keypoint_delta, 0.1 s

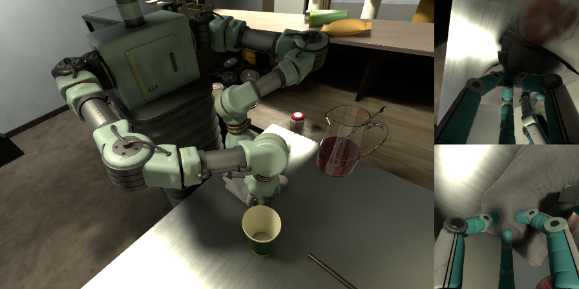R 37 581 390, -9 97 24, 64 -13 76, 25, tips 0 -20 145, 19 11 146, -17 10 146. L 11 559 484, 8 99 -9, 98 -6 17, 2, tips 0 12 144, 1 0 144, -13 -6 144. Camera 1519, -10 68 73, 99 15 0

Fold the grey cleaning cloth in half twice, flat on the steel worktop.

R500502500496500496502498503t500498501i501500500m499501501 L509495506519499503482502496t500480488i473515474m528515479
